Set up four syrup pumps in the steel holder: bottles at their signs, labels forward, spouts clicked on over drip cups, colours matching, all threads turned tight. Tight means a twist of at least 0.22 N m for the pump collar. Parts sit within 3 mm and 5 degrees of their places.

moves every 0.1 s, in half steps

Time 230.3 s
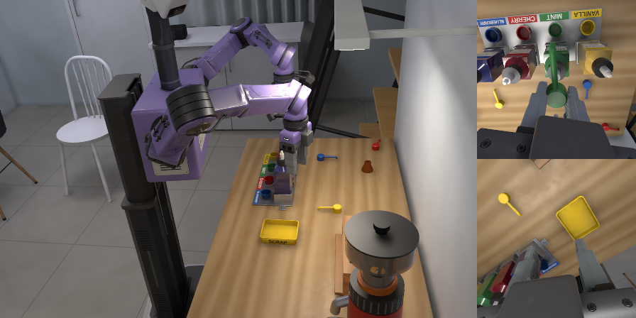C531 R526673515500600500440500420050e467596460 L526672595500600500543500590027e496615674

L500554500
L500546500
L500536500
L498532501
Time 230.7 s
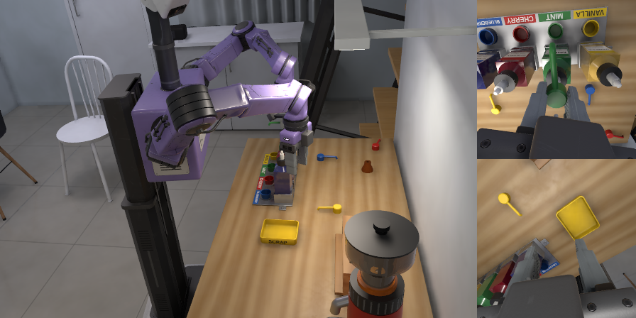C531 R526673515500600500440500420050e467596460 L526680595500600499543501590027e497618674

L498530501
L500530500
L500530500
L500532500
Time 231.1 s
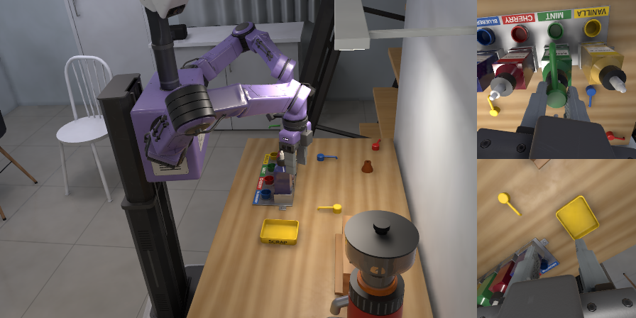C531 R526673515500600500440500420050e467596460 L526682595501600499543500590027e498620674

L500534500
L498530501
L498514501
L498500501
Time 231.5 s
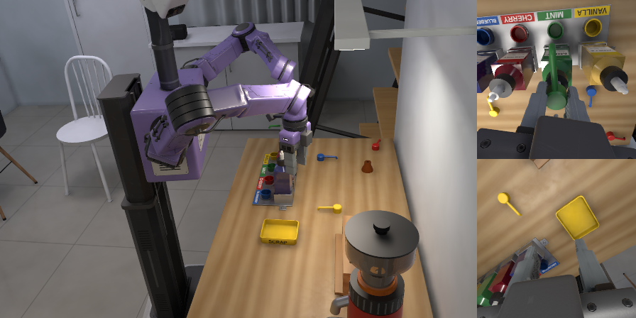C531 R526674515500600500440500420050e467596460 L526683595501600499544500590027e498620674

L498492501
L498486501e500500500
L498484501
hold
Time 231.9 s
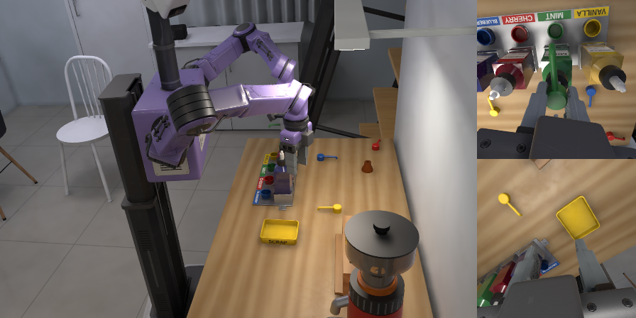C531 R527673515500600500440500420050e467596460 L526682595500600499543501590027e498620674

hold
hold
hold
L498504501
L498510501501500502500
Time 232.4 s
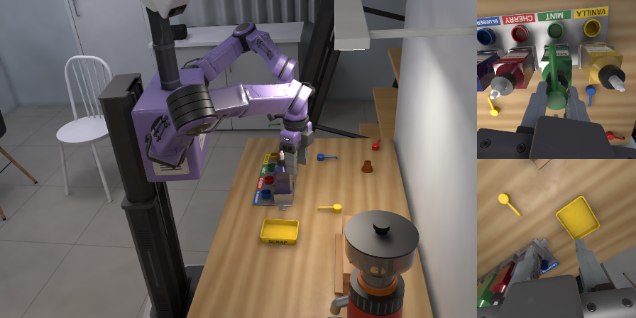C531 R527673515500600500440500420050e467596460 L526682595500600499543501590027e498620675

L498512501
hold
hold
L498502501500500500519
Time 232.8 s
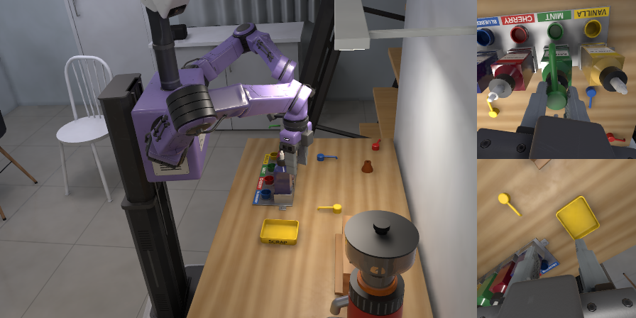C531 R526673515500600500440500420050e467596460 L526683595500600499543501590027e498620674

hold
hold
hold
R502500499500496500500 L500496500
R513500489500484500500 L503478501
